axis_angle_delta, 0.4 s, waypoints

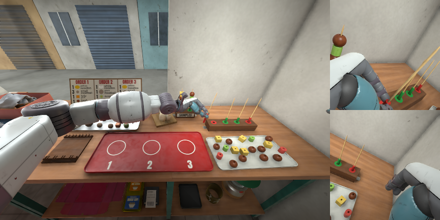R 633 -574 270, 0 0 -100, 100 0 0, 119, tips 21 -14 152, 30 130 154, 6 130 155. L 784 -127 136, -13 -83 -54, -98 18 -5, 0, tips 22 -44 153, 24 -71 155, 9 -56 79. Base. Head 10 34. Camera 241 15 508, 82 14 -56, 17 -98 0

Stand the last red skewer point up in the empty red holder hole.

right rotation: 0.81 -0.58 0.10 0.1; thumb: 0.0 0.0 0.0
left position: 4.6 -6.2 -0.5; rotation: -0.63 0.51 0.59 10.5; thumb: 0.1 -0.7 -0.2; index: 0.1 0.7 -0.2; middle: 0.0 0.0 0.0
base: 0.0 0.0 0.0
